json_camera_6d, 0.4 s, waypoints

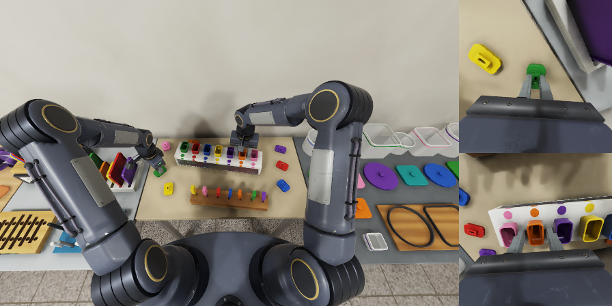R 60 1 805, -1 59 81, -99 -12 8, 44. L -328 76 835, 0 58 81, -75 -54 38, 15. Base. Camera 748, 0 -58 -81
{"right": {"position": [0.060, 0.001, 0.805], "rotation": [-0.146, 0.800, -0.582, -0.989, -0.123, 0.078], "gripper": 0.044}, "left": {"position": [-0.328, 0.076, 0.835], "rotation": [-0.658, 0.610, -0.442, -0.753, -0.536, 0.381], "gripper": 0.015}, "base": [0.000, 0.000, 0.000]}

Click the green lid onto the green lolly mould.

{"right": {"position": [0.077, -0.017, 0.762], "rotation": [-0.048, 0.809, -0.586, -0.999, -0.044, 0.021], "gripper": 0.029}, "left": {"position": [-0.306, 0.020, 0.786], "rotation": [-0.528, 0.689, -0.496, -0.849, -0.431, 0.305], "gripper": 0.000}, "base": [0.000, 0.000, 0.000]}
